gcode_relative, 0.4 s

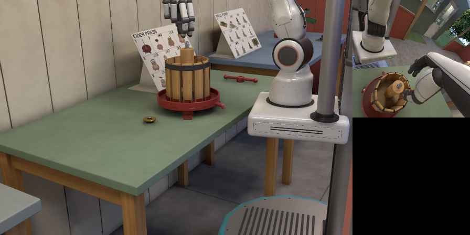R 470 -21 1075, -2 0 -100, -56 83 1, 64, tips 21 24 177, 34 109 178, 9 109 178, -14 57 93, -31 56 84. Base. Camera -25 1487 1302, 31 -89 -34, -95 -32 -3

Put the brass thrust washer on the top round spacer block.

G91 G1 X33.0 Y64.2 Z-55.1 A1.4 B0.5 C6.8 S64.0
